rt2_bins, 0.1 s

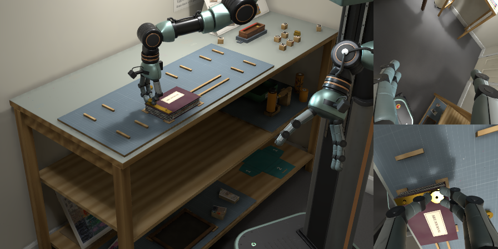R 485 -327 62, 0 0 -100, 23 -97 0, 13, tips 0 -15 145, 12 14 146, -12 14 146. L 379 409 282, 55 31 -77, 80 -44 40, 126, tips 0 75 145, 12 -74 147, -12 -74 147. Base. Camera 1074 1240 1008, -36 -77 -53, -91 41 1

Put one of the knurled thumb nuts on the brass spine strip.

0 128 128 128 127 128 84 255 128 128 128 128 128 128 128 128 128 128 128 128 128 128 128 0 128 128 128 128 128 128 128 128 128 128 128 128
